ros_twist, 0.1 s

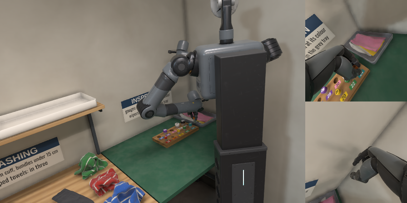R 635 155 453, 39 3 -92, 91 -19 37, 11, tips 17 27 124, 25 66 125, 6 43 74, -13 40 67. L 379 118 109, 2 -12 -99, -98 -21 1, 7, tips 17 -33 123, 24 -53 124, 6 -60 124, -14 -43 56. Base. Camera -1007 341 770, 94 4 -34, -1 -99 -13

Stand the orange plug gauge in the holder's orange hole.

right_twist: {linear: {x: 0.000, y: 0.000, z: 0.000}, angular: {x: 0.00, y: 0.00, z: 0.00}}
right_gripper: {position: 0.012}
right_thumb: {thumb_x: 0.000, thumb_y: 0.000, thumb_z: 0.000}
right_index: {index_x: 0.000, index_y: 0.000, index_z: 0.000}
right_middle: {middle_x: 0.000, middle_y: 0.000, middle_z: 0.000}
right_ring: {ring_x: 0.000, ring_y: 0.000, ring_z: 0.000}
left_twist: {linear: {x: -0.090, y: 0.177, z: 0.001}, angular: {x: 0.00, y: 0.00, z: 0.00}}
left_gripper: {position: 0.000}
left_thumb: {thumb_x: 0.000, thumb_y: 0.000, thumb_z: 0.000}
left_index: {index_x: 0.000, index_y: 0.000, index_z: 0.000}
left_middle: {middle_x: 0.000, middle_y: 0.000, middle_z: 0.000}
left_ring: {ring_x: 0.000, ring_y: 0.000, ring_z: 0.000}
cmd_vel: {linear: {x: 0.000, y: 0.000}, angular: {z: 0.00}}
